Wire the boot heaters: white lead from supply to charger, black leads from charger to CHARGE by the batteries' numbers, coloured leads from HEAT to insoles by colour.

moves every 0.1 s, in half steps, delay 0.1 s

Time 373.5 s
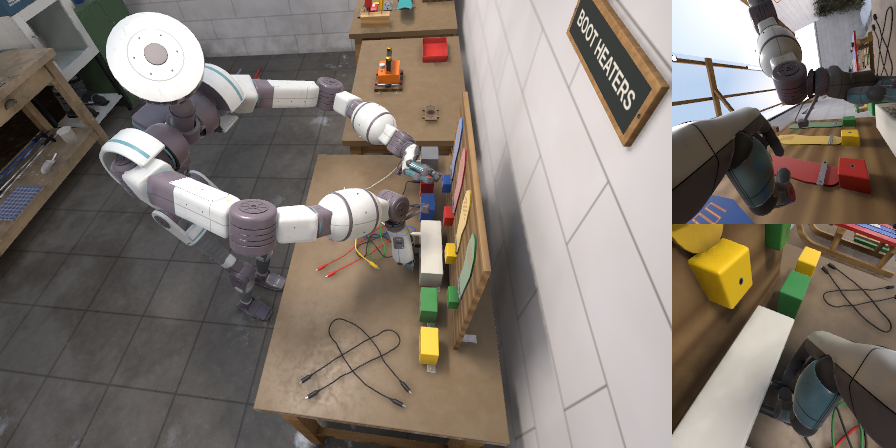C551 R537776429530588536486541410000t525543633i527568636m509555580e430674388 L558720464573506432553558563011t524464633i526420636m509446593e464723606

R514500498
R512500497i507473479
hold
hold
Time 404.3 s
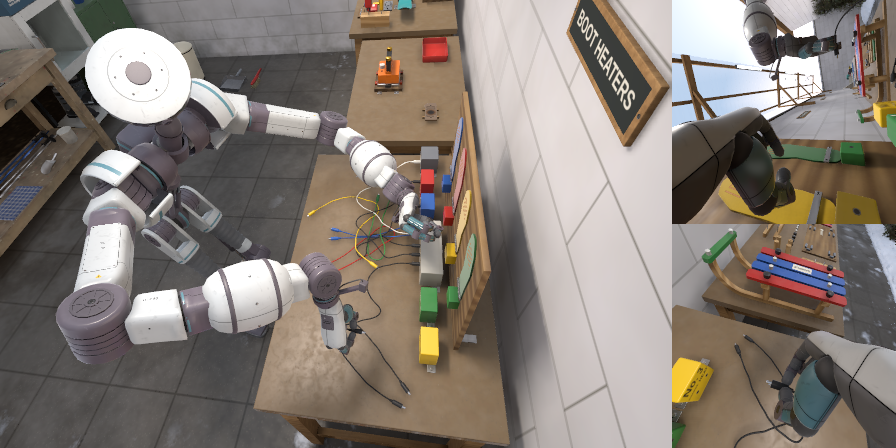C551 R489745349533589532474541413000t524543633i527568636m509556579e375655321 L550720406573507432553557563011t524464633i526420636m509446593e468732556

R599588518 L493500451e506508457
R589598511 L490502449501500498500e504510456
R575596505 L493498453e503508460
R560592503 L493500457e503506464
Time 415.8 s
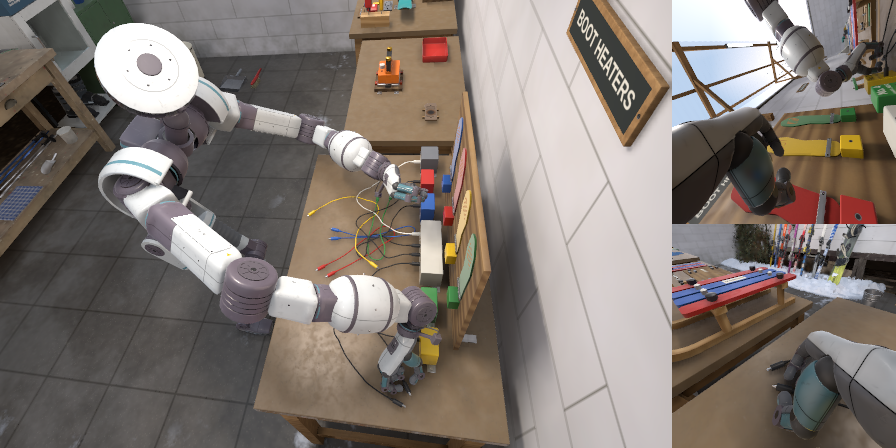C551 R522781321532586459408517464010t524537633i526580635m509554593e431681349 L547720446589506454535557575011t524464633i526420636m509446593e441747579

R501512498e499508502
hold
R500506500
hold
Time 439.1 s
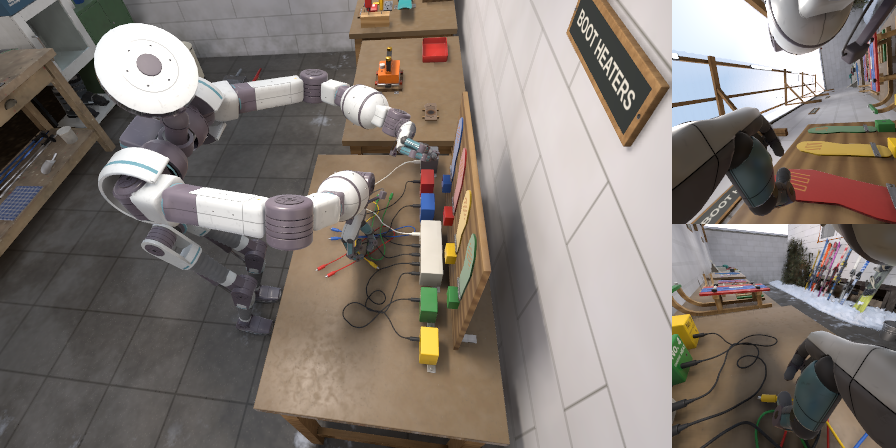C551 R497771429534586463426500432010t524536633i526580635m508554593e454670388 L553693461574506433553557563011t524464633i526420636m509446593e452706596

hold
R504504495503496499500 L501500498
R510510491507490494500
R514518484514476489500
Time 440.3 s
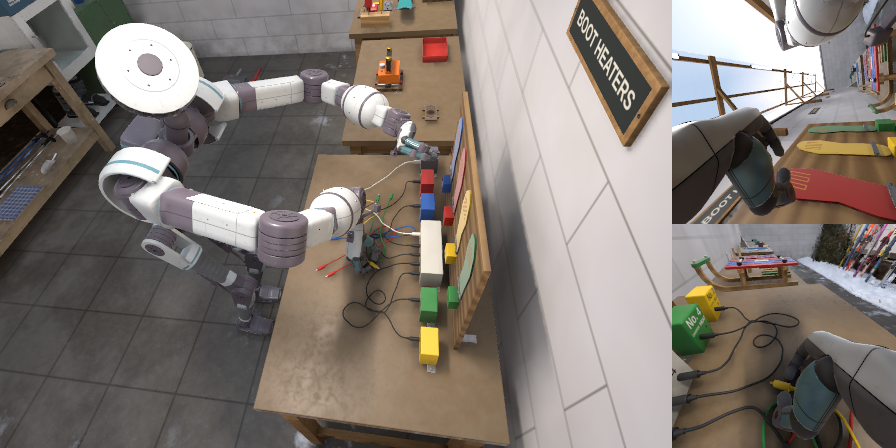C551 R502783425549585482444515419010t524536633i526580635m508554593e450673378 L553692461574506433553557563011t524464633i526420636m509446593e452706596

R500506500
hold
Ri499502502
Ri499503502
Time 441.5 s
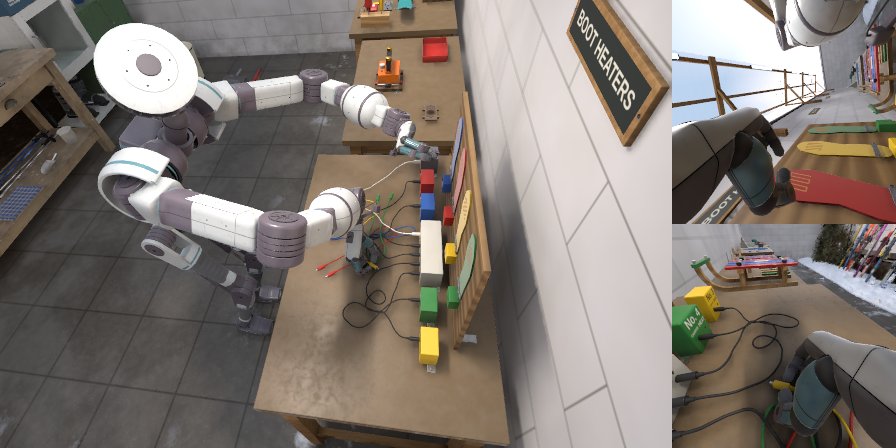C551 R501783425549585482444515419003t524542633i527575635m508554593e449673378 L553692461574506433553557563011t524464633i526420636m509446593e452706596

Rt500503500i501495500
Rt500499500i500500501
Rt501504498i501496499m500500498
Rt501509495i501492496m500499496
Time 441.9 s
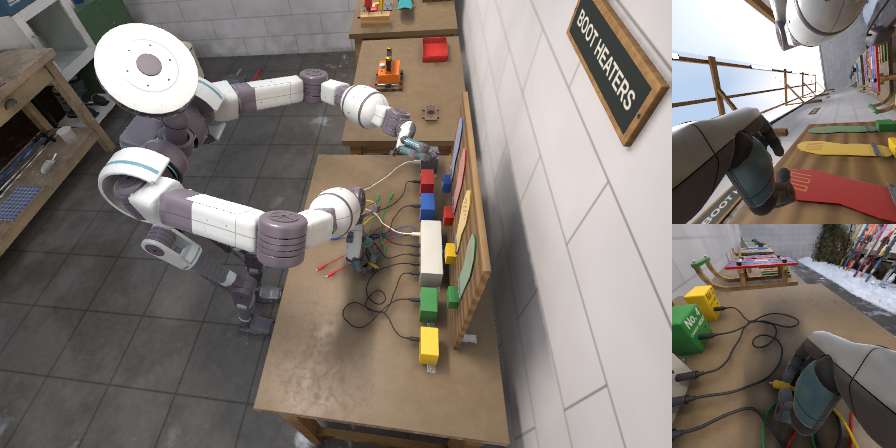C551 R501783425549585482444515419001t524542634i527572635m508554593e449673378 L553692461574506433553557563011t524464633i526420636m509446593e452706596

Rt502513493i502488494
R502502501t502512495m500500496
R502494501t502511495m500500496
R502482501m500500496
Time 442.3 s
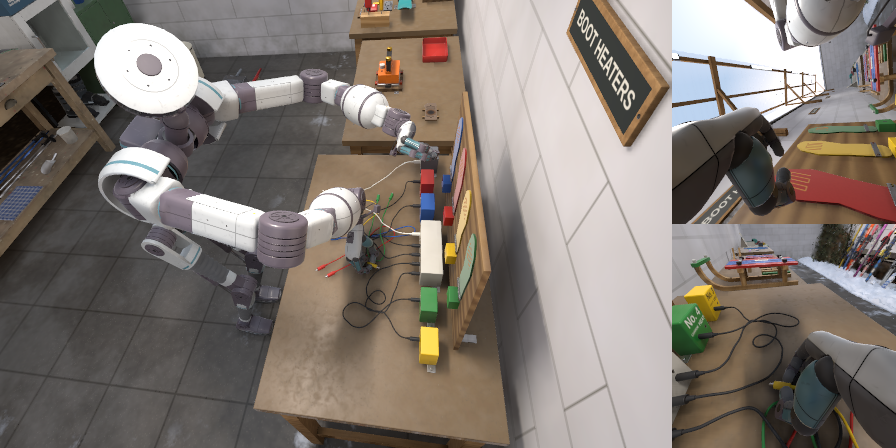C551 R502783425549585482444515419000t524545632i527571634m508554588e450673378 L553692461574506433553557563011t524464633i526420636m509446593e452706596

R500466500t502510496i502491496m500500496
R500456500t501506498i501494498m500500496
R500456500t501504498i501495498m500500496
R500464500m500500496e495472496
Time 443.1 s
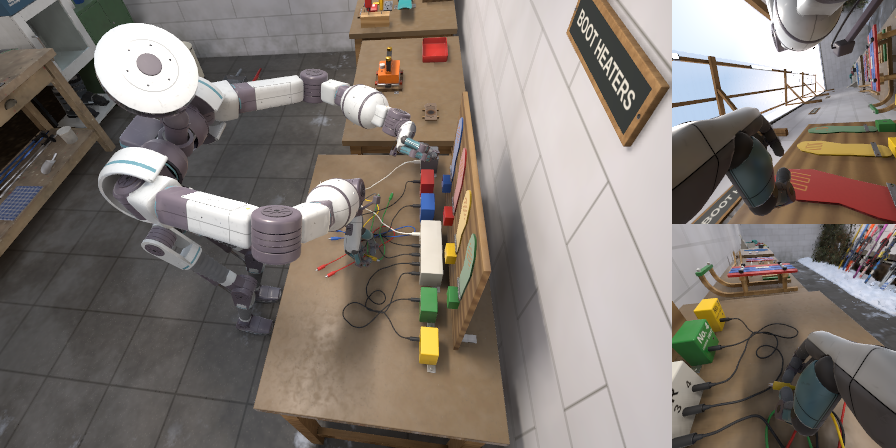C551 R502772425549585483444516419000t524544633i528571635m509555579e448666376 L553692461574506433553557563011t524464633i526420636m509446593e452706596

hold
L500500500
R500496500 L501502498
R500472500 L499504487
R501440498 L499510473
R503396497 L495514452
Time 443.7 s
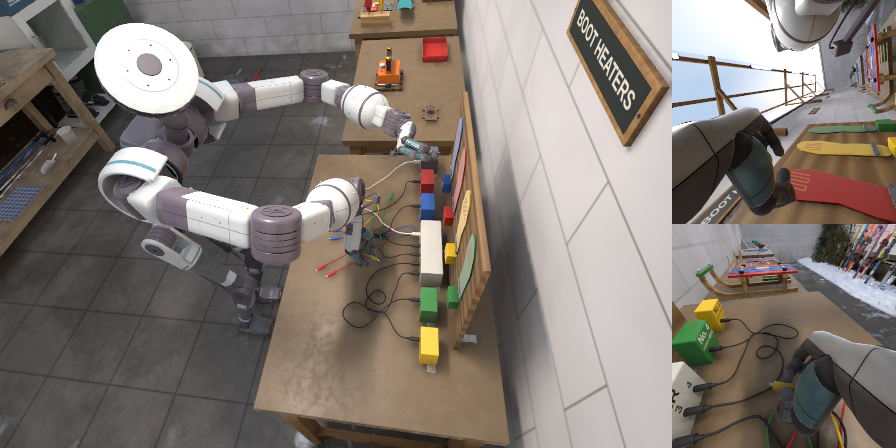C551 R502771425549585482444515419000t524544633i528571635m509555579e448665375 L553693460574506433553557563011t524464633i526420636m509446593e452707596

R504366495e473418477 L493520438e517518462
R506348492502496495500t501506498m500501499e462406472 L492522429
R507350485504494486500t502507497i501494497e452412461 L493524431
R509358475503490477500t502508496i501492496e440422447 L493522431
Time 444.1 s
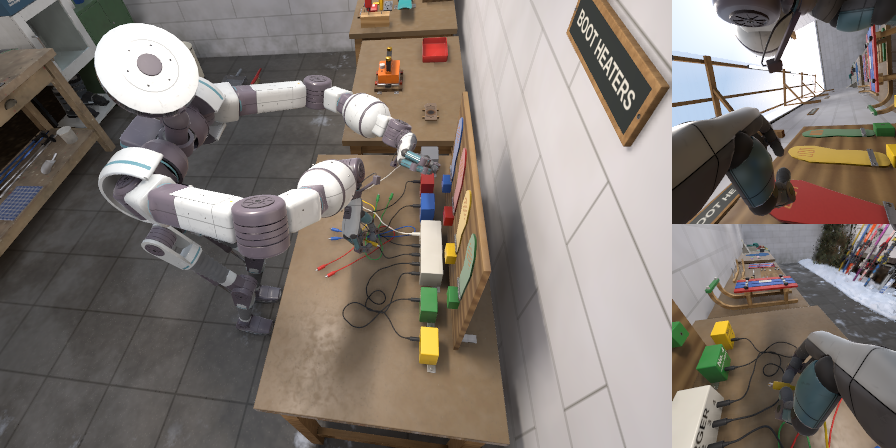C551 R503745424551585484445517418000t524544633i528571635m509555579e442650370 L552697449574506432553557563011t524464633i526420636m509446593e456710588

R513368462502488470500t501509496i501491496e433434439 L494524430
R513392440504486476500t502511495i502490495e424450429 L492522429
R512422418506486483500t502512494e416472414 L494524430
R510458393507484490500i502489494e403498398 L494524430
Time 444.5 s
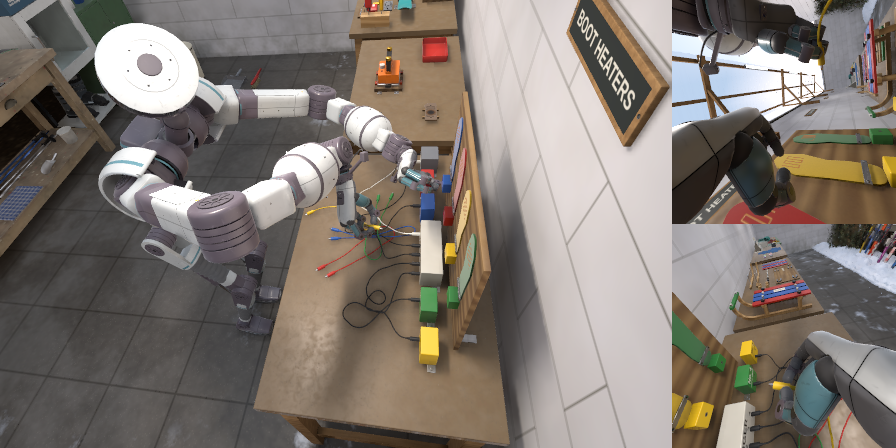C551 R505718417565575491456528415000t524545633i527571635m509556579e429636358 L551701434573506432553557563011t524464633i526420636m509446593e459715578

R505490375510482493500t502512494e392524388 L494526430
R498520363510480498500t502511495i501490495e384542387 L494524430
R490540360511480500500t502512494i502489494e378556391 L494520430
R483562366513480506500e383588400 L494520430
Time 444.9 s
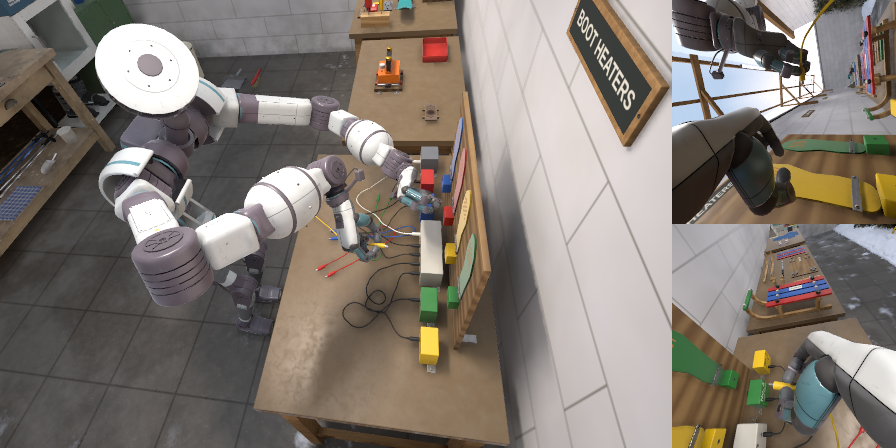C551 R507714394569572503468535412000t524545633i527571635m509556579e408639336 L550706420573507432553557563011t524464633i526420636m509446593e461721566

R483578372513482510500e394594418 L493524431
R490594380512486516500 L494526430
R499602390511488520500 L493524431500500500500
R509612406508492517500 L495522432
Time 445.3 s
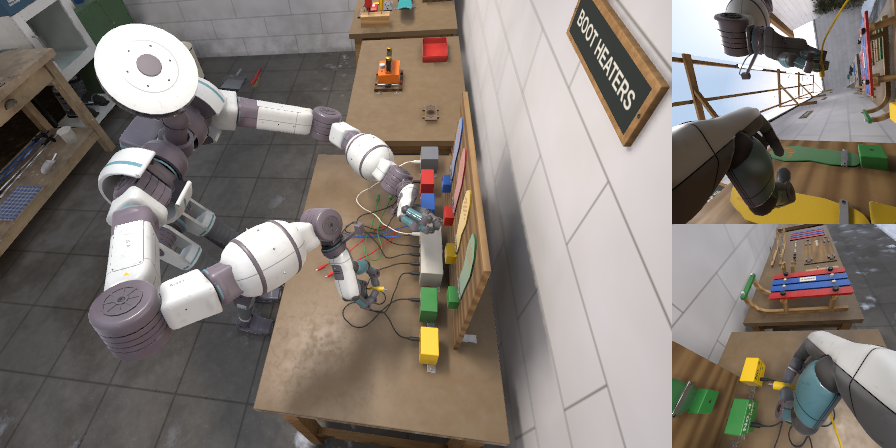C551 R504728368563576518477541412000t524545633i527571635m509556579e387655320 L549711405573507432553557563011t524464633i526420636m509446593e463725553

R520620417504496511500e502538495 L497524433
R531628431e528534506 L493524431
R543630443 L493524431
R553622460 L495522437
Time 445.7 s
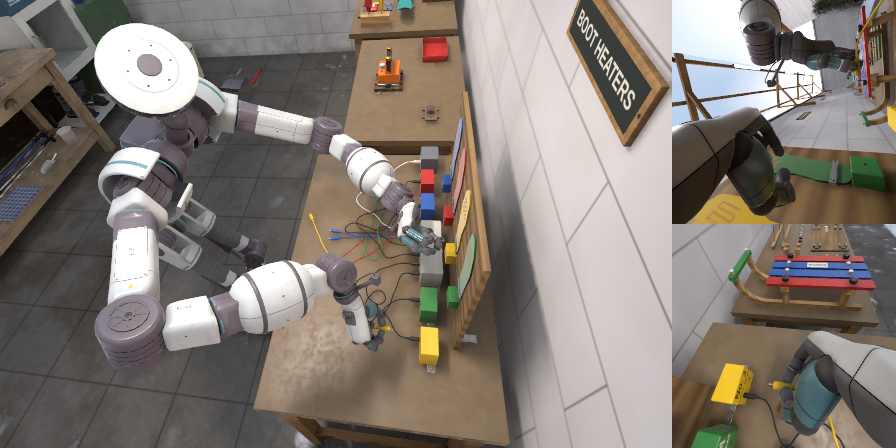C551 R508752351555580524477542412000t524545633i527571635m509556579e386663318 L548716391573506432553557563011t524464633i526420636m509446593e463728540

R557602475 L496514446
R545574487 L496512461
R528548495e529538513 L497510477
R515520500 L498502490
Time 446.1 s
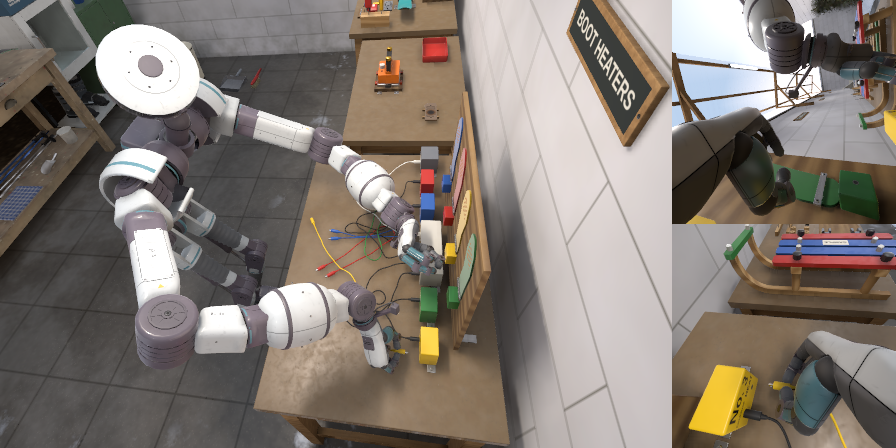C551 R518773344555580524477542412000t524545633i527571635m509556579e397672322 L547720380573507432553557563011t524464633i526420636m509446593e462731529

hold
R501500503t502509496i502492496
Rt501505498i501495498
hold
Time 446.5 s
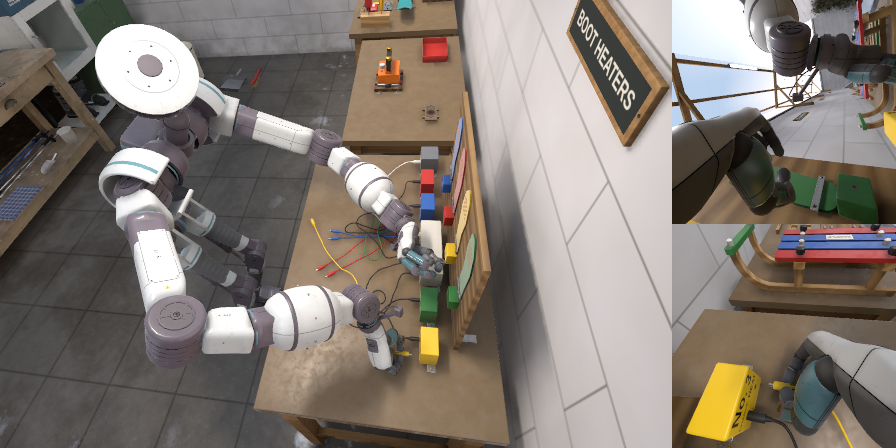C551 R520776344555580523476542412000t524545633i527571635m509556579e399675323 L547720378573507432553557563011t524464633i526420636m509446593e462731527

hold
R509498504
R516496507
R521498507501500503500
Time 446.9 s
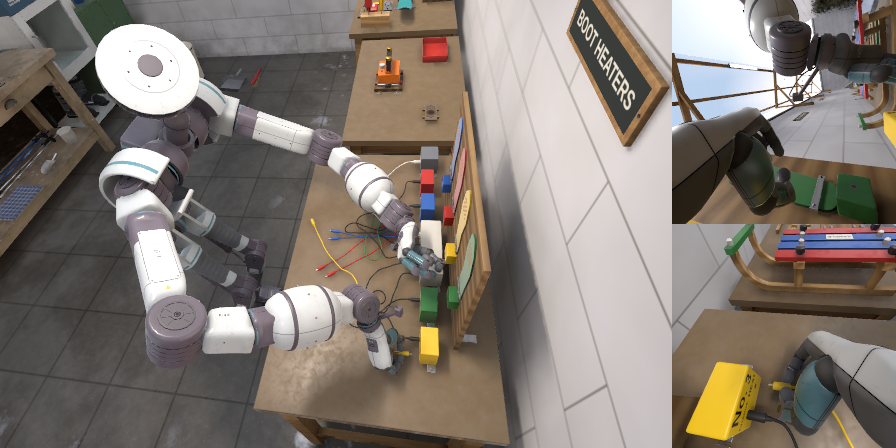C551 R520776344555580523476542412000t524544633i527571635m509556579e399675323 L547720378573507432553557563011t524464633i526420636m509446593e462731527

R519500502
R517500497
R514500498
R512500499
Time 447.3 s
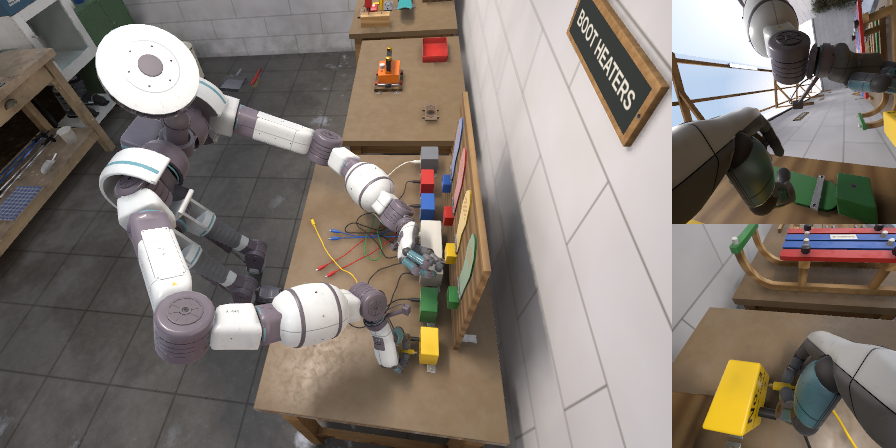C551 R524776345554581524476542412000t524544633i527571635m509556579e403675325 L547720379573507432553557563011t524464633i526420636m509446593e462731527

R510500498
R507502499
hold
Rt502506497i501494497
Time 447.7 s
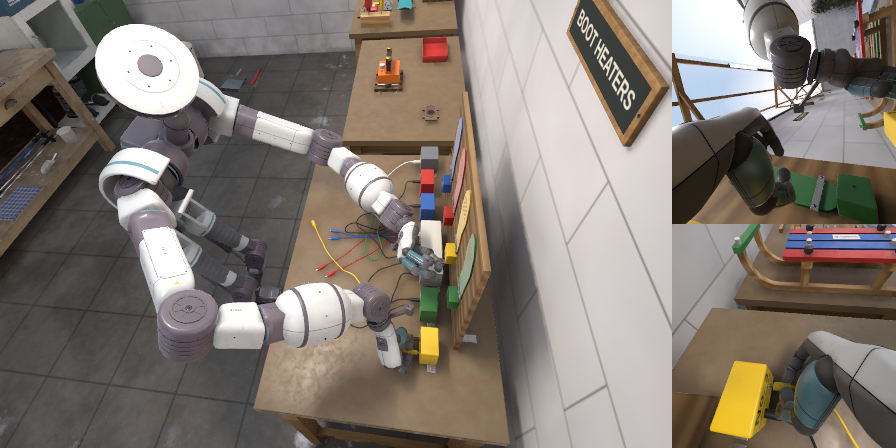C551 R526776344554581524476542412000t523544633i527571635m509556579e404675326 L547720379573507432553557563011t524464633i526420636m509446593e462731527

Rt502508497i501493497
R503500499t503511495i502490495m500500501
R505500498t504518491i504484491m500499502
R510500498t505526485i505477485
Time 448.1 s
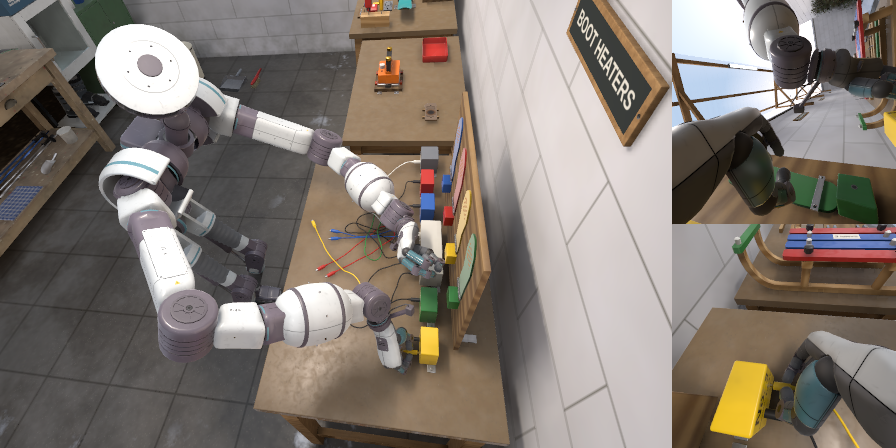C551 R526776344554580524476542412000t523545633i527571635m509556579e404675326 L547720379573507432553557563011t524464633i526420636m509446593e462731527

R513500499t506527483i506475483m501500500
R514500498m500501499
R517500497
R517500497m500500499
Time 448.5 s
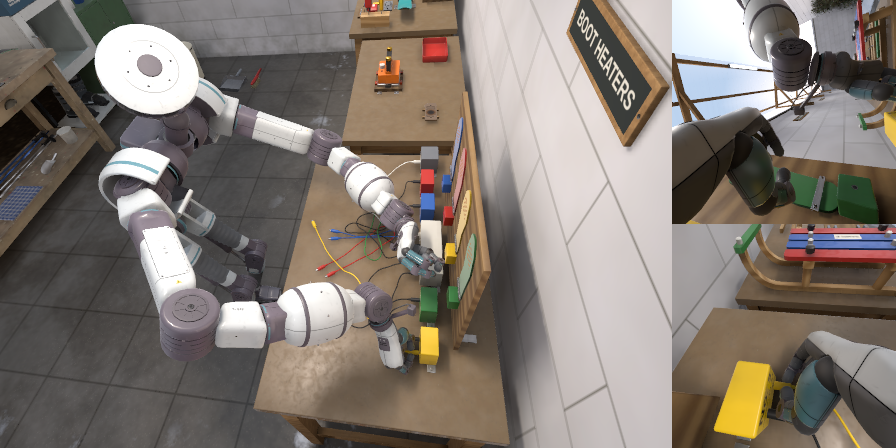C551 R528776344554581524476542412000t523546633i527571635m509556580e405676327 L547720379573507432553557563011t524464633i526420636m509446593e462731527

R514500498
hold
hold
R505500498
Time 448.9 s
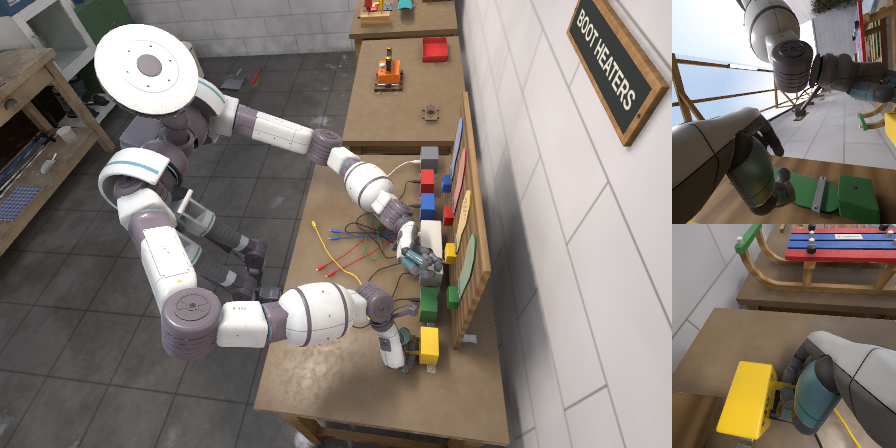C551 R528776344554581523476542412000t522546633i527571635m509556579e406676327 L547720379573506432553557563011t524464633i526420636m509446593e462731527

R498500499
R498500499500500500500
hold
hold
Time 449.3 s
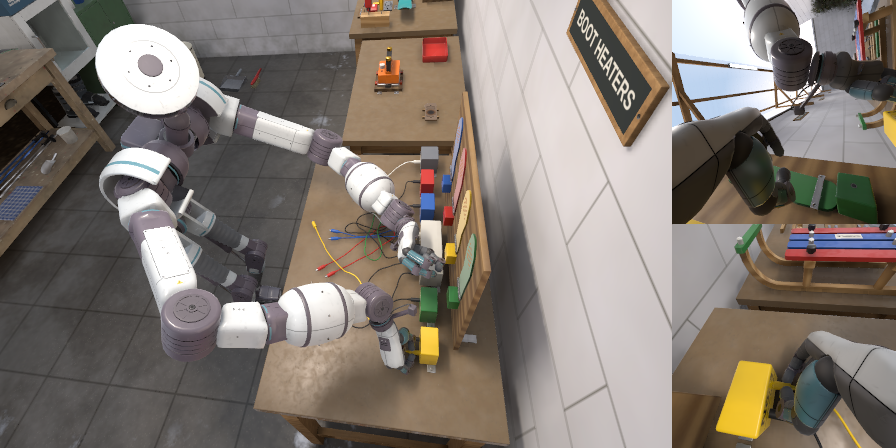C551 R528776344555580523476542412000t523546633i527571636m509556579e405676327 L547720379573507432553557563011t524464633i526420636m509446593e462731527

R504500500t504521488i504480487
R507498499t501507497i501493497
R504492495t500499500i499500500
R503486493i499501500
R500474489t501499500
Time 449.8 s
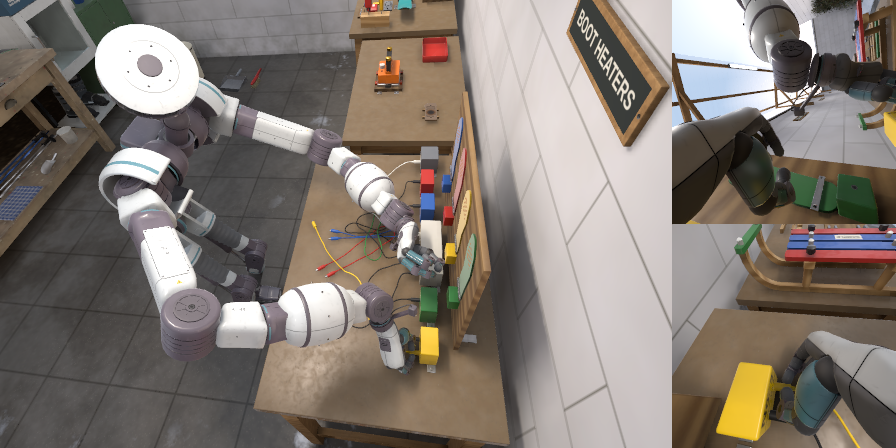C551 R528775344555580523476542412000t522545633i527571636m509556579e405676327 L547720378573507432553557563011t524464633i526420636m509446593e462731527

R494466489t501499499i500501499e485478493 L501498503
R487460501503498499500t501497500i500504500m500499503 L502494521
R484456521504494495500t500493500i499507500m500499507 L504488545
R480462559506486496500t500493501i499507500m500500507 L504492579
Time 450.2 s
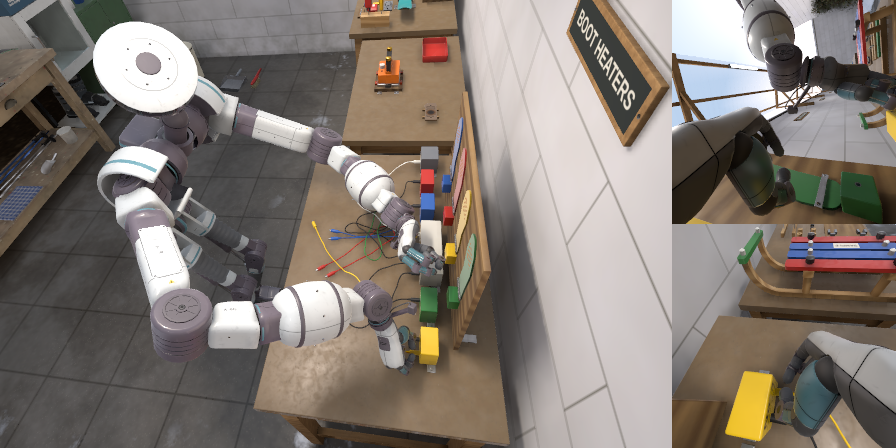C551 R527768343555580525477543413001t524543633i527574636m509555580e402672325 L548719381573506432553557563011t524464633i526420636m509446593e462729528

R485458596506476496500m500500508 L507478602
R487466617503468497500t501498500m499500507e495484498 L509472613
R491474623500464496500m499499506e508482506 L510474616
R492482621497462497500 L509476613500502500500
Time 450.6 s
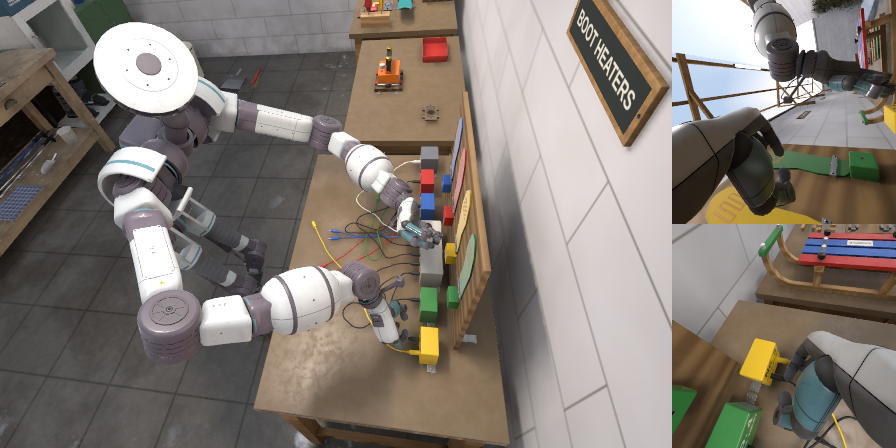C551 R524760363552577536494545411010t524537633i526580636m509555590e399670323 L548715401574507433552557563011t524464633i526420636m509446593e462729546

R495484620497460497500m500500502 L509470613
R495494618495458496500 L507476613
R499492620494458495500e532492521 L507474613e487466597
R498494622494458495500e541486527 L509474613e484462594
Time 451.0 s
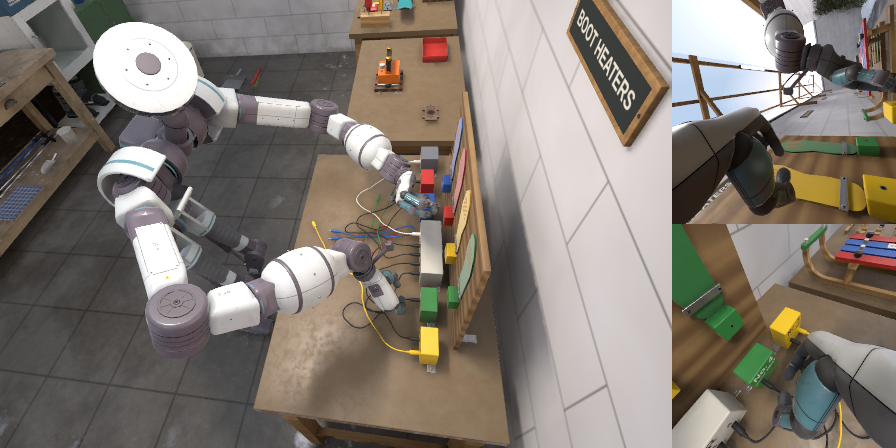C551 R522758388543578546521542411010t524537633i526580636m508554593e403668326 L549710424573507432553557563011t524464633i526420636m509446593e459723567

R497494624492458494500e543488530 L509476613e480462590
R498496622492458494500e546492534 L509472613
R499500620492460494500e549498537 L507474613
R499502620492460494500e550496540 L507476613
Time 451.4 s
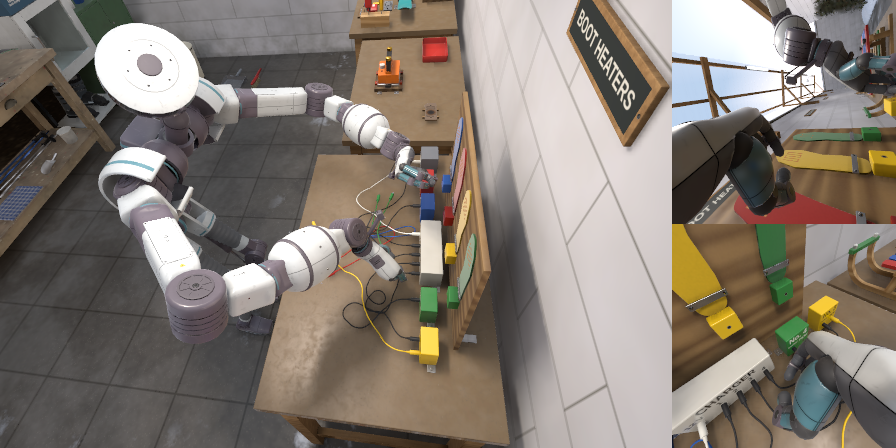C551 R521757414531580552548534419010t524537633i526580636m508554593e412666332 L551705448573507432553557563011t524464633i526420636m509446593e455716586

R501502621491460491500e554496546 L509474611
R500504623491462491500e555498549 L509478613
R500506623492464492500e558498557 L507476613
R502506623492464492500 L507474613
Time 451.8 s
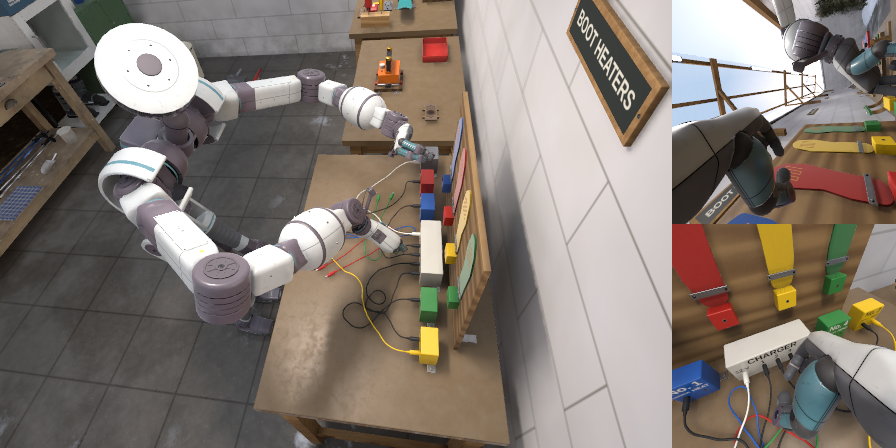C551 R520758439521582553570526433010t524537633i526580636m508554593e423665342 L552700471573506432553557563011t524464633i526420636m509446593e448708601

R502508623493466490500 L508472611
R500516623493468490500e558510567 L507478613
R504514624493470490500e560508577 L509476611
R505516622494472493500e555510577 L509476613
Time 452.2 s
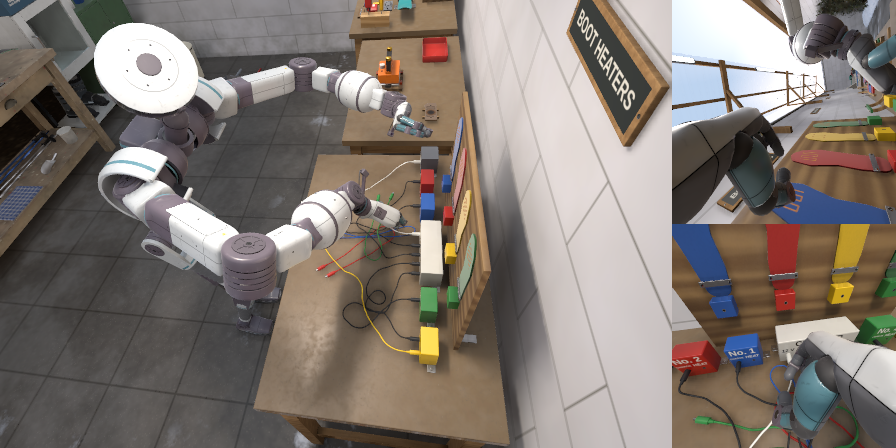C551 R520760464513584553585518450010t524537633i526580636m508554593e435666355 L553694494573506432553557562011t524464633i526420636m509446593e440702613

R503524622495476496500e554518581 L509474611
R504532609499482497500e548526578 L506474604
R502538593500490500500e542530573 L507482588
R504532561501496503500 L505484563
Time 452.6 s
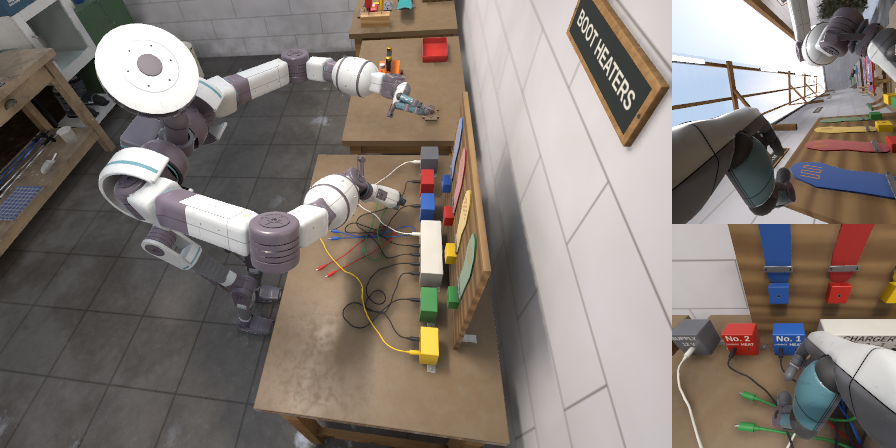C551 R520766488507585552592514464010t524537633i526580636m508554593e447669372 L554689517573506432553557562011t524464633i526420636m509446593e433696622

R503526532 L503490538
R500518509 L502496516
R500506500500500500500
hold
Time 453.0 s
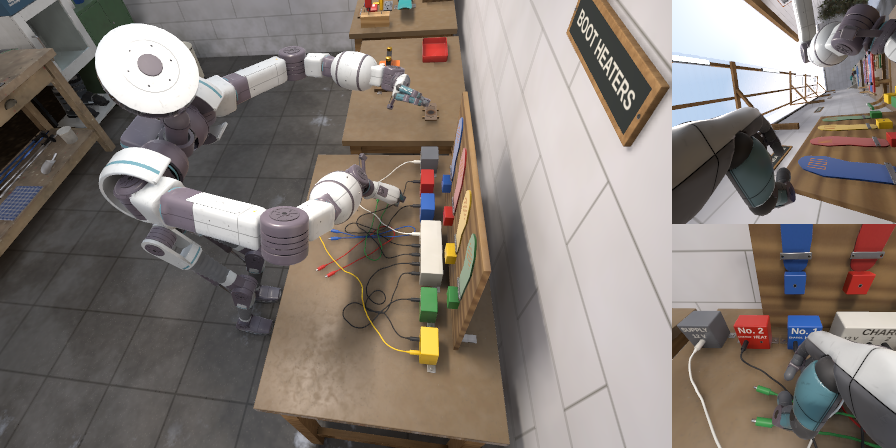C551 R521770494505585552592516465010t524537633i526580636m508554593e451673380 L554687524573506432553557562011t524464633i526420636m509446593e430694625

hold
hold
hold
R502502505
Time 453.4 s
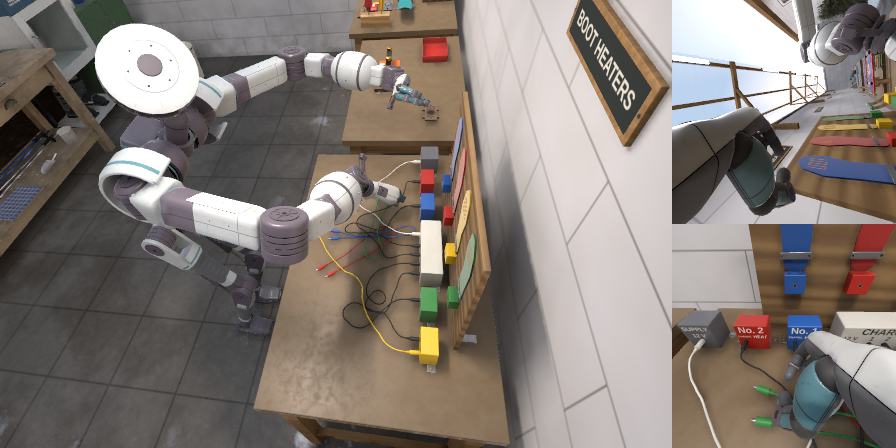C551 R521770494505586552592516465010t524537633i526580636m508554593e451673380 L554687524573506432553557562011t524464633i526420636m509446593e430694624

R506506511
R508512521501502498500
R509518528
R511522529503502499500
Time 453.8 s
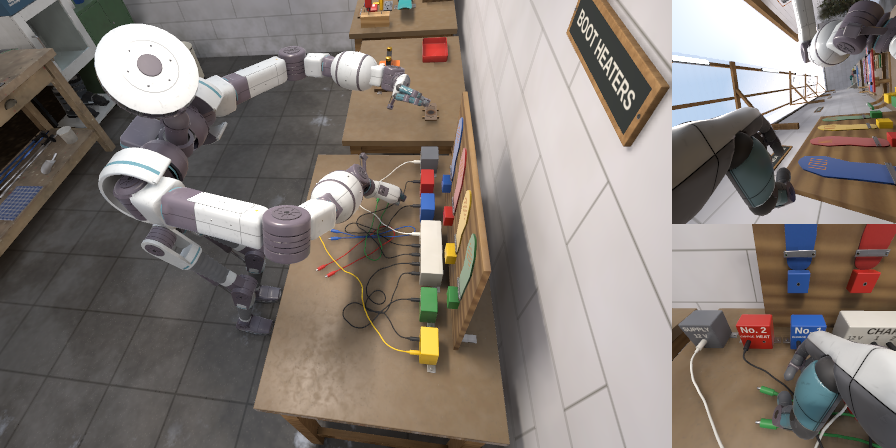C551 R522772497506585552592515464010t524537633i526580636m508554593e452675382 L554687524573506432553557562011t524464633i526420636m509446593e430694624

R510522526
R507526523
R506530520
R505530513e506518520
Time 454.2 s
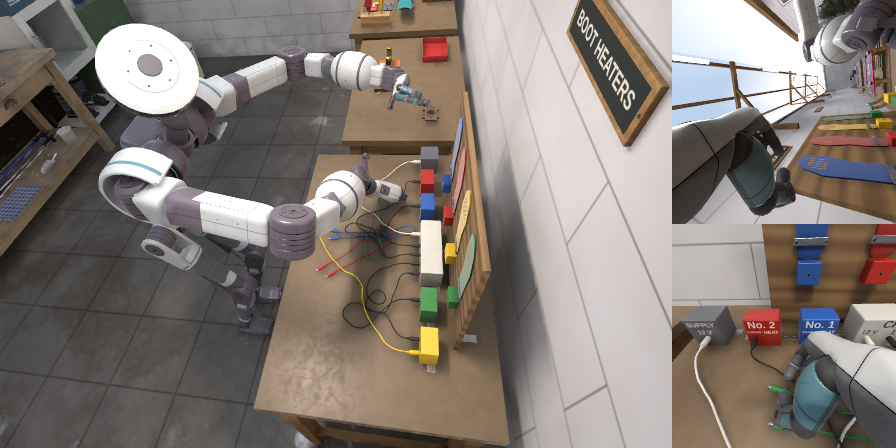C551 R524777502506585553592516464010t524537633i526580636m508554593e454680387 L554687524573506432553557562011t524464633i526420636m509446593e430694624

R503528508
R501520503
R500514500
R500506500 L500500500
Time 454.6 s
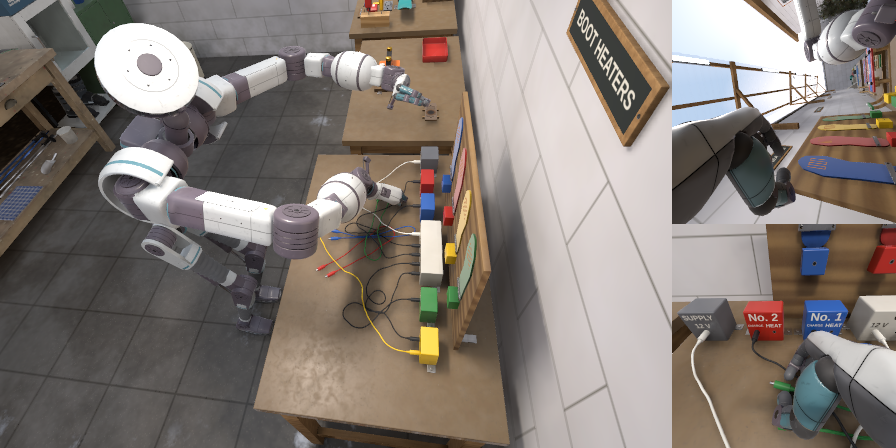C551 R524782504506585553592515464010t524537633i526580635m508554593e455683390 L554687524573506432553557562011t524464633i526420636m509446593e430694624

hold
hold
Rt500503500i500497500
Rt500505500i500496500
